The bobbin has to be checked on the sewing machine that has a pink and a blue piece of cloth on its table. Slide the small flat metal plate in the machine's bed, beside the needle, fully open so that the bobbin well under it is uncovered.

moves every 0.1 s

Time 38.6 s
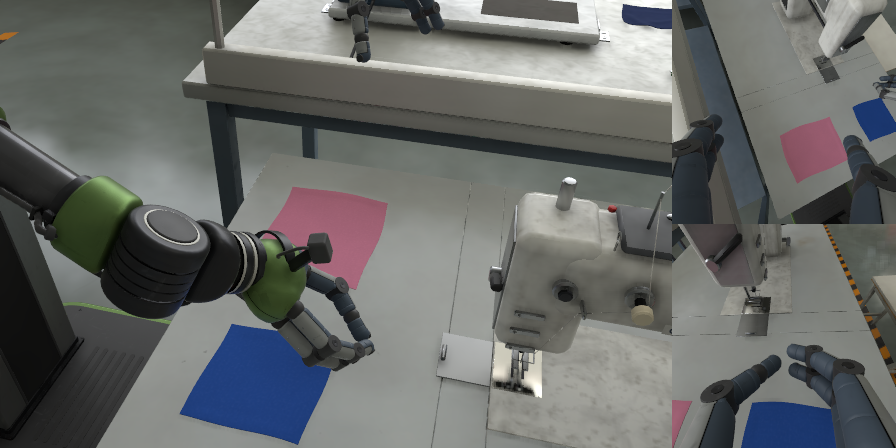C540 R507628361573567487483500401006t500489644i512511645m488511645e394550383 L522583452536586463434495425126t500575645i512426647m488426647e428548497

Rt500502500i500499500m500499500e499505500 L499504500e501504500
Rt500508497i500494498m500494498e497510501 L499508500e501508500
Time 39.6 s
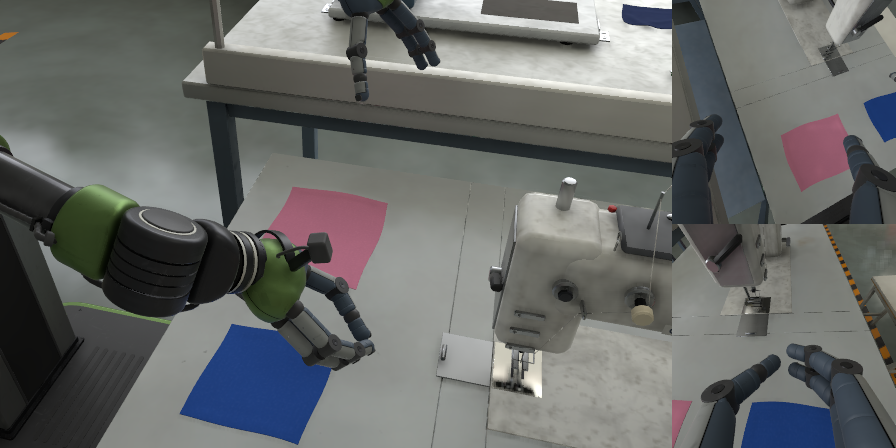C540 R507628360573567487483500401007t500488645i512511646m488511646e388565385 L522598452536586463434495425126t500575645i512426647m488426647e428561497

Re495528502 L499527500e501526500
Re496528502 L499527500e501526500
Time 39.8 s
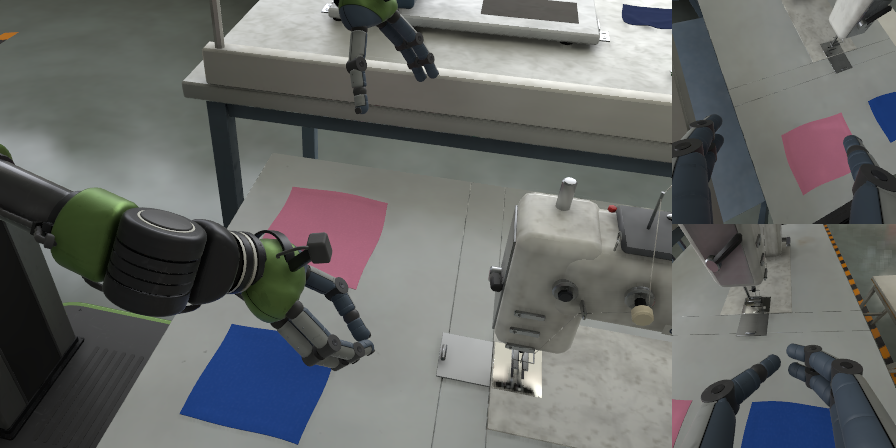C540 R507628360573567487483500401007t500488645i512511646m488511646e387570386 L522602452536586463434495425126t500575645i512426647m488426647e428566497

Re497528502 L499525500e501526500
Re498528501 L499524500e501526500
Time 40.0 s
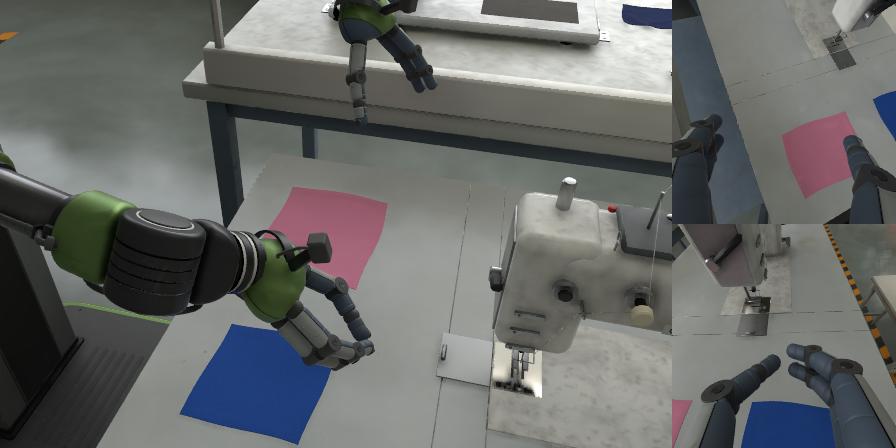C540 R507628360573567487483500401007t500488645i512511646m488511646e386574386 L522607452536586463434495425126t500575645i512426647m488426647e428570497

Re498525501 L499522501e501524500
Re499522500 L499519501e501521500
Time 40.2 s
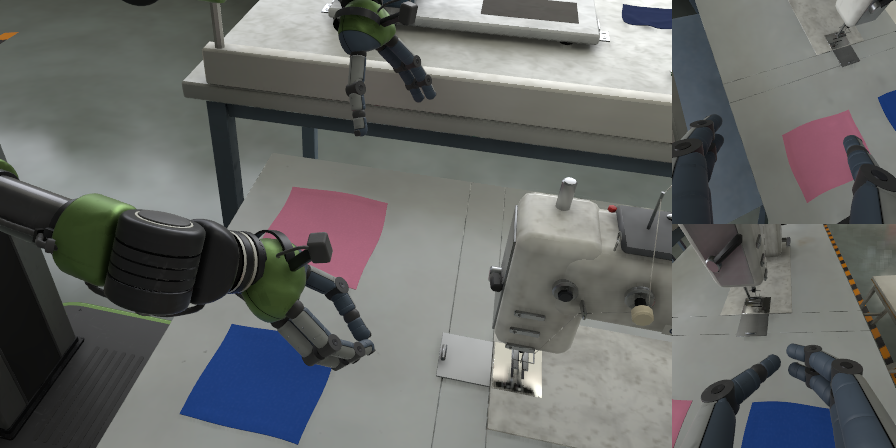C540 R507627360573567487483500401007t500488645i512511646m488511646e385579386 L522611452536586463434495425126t500575645i512426647m488426647e428575497

Re500518500 L499516501e501517500
R499500501e501514500 L499513500e501514500
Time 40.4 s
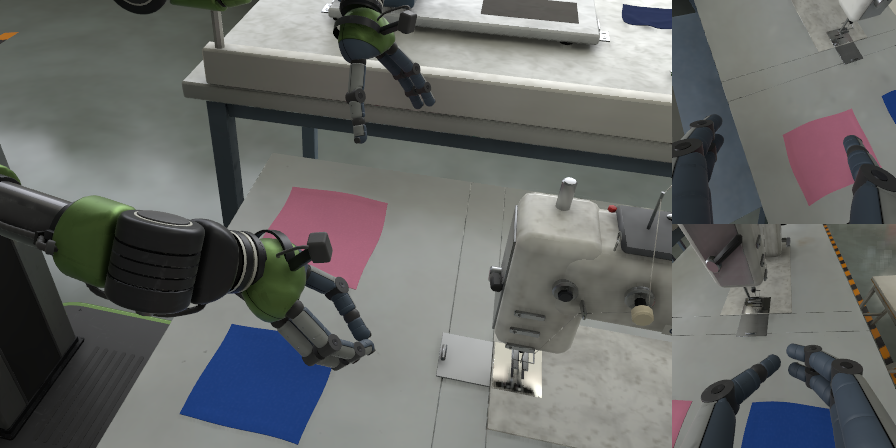C540 R507627360573567487483500401007t500488645i512511646m488511646e385582387 L522613452536586463434495425126t500575645i512426647m488426647e428578497

Re501510499 L499510500e501510500
L499506500e501506500
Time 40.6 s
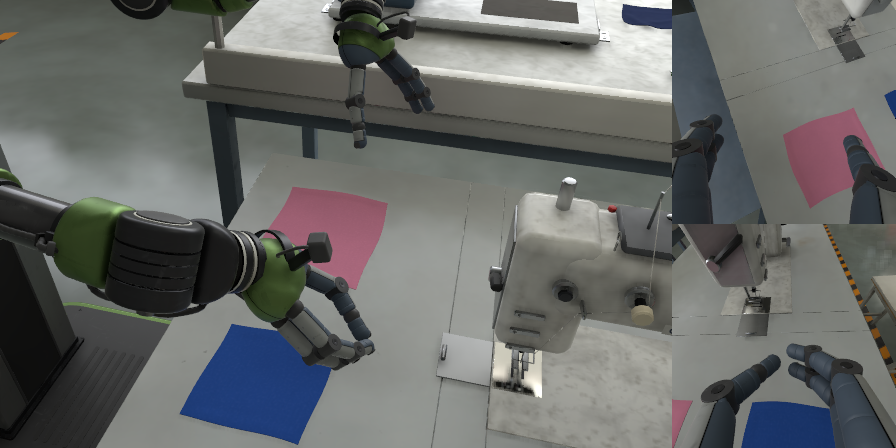C540 R507628361573567487483500401007t500488645i512511646m488511646e385584387 L522615452536586463434495425126t500575645i512426647m488426647e428580497

hold
R499500500
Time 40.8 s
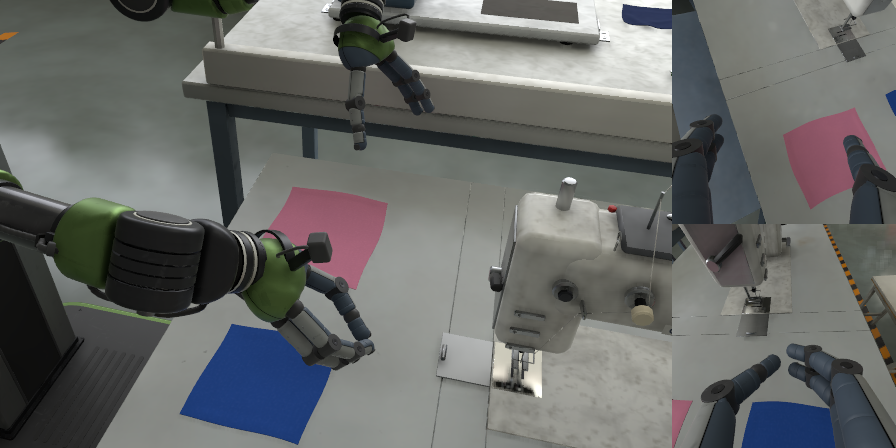C540 R507628361573567487483500401007t500488645i512511646m488511646e385585387 L522616452536586463434495425126t500575645i512426647m488426647e428581497

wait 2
R510503506
R522506513500500499500
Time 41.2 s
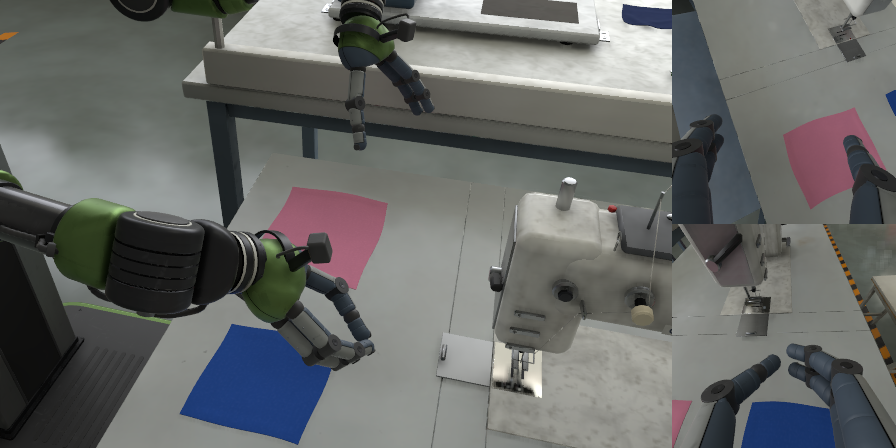C540 R508628361573567487483500401007t500488645i512511646m488511646e385585387 L522616452536586463434495425126t500575645i512426647m488426647e428581497

R538511522500500498500
R549515528500500497500
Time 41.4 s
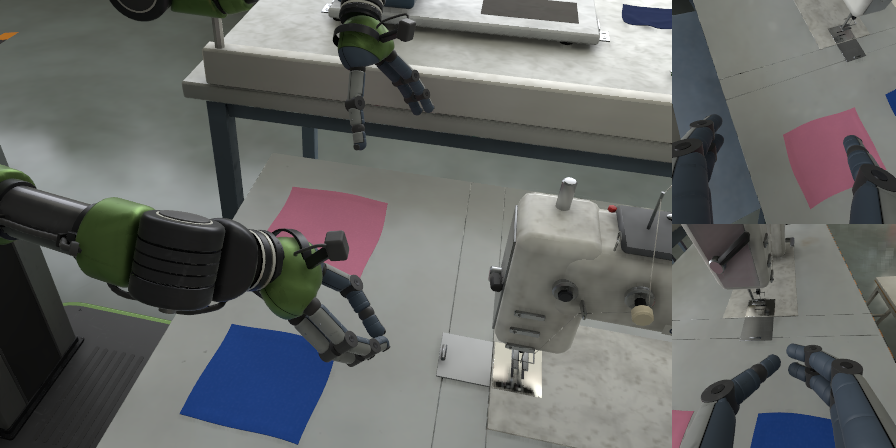C540 R513629364574566487483500401007t500488645i512511646m488511646e389584386 L522616452536586463434495425126t500575645i512426647m488426647e428581497

R556520530499500496500
R556523529
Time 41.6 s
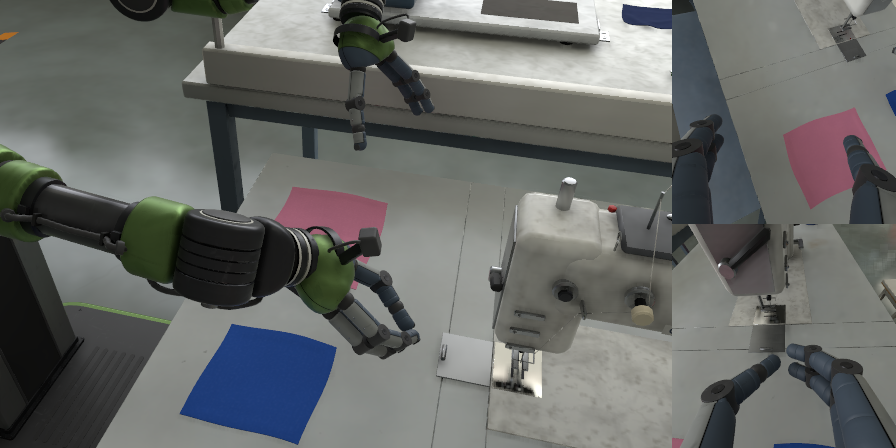C540 R523633369575565487483500401007t500488645i512511646m488511646e396582385 L522616452536586463434495425126t500575645i512426647m488426647e428581497

R548524522
R537523515500500498500
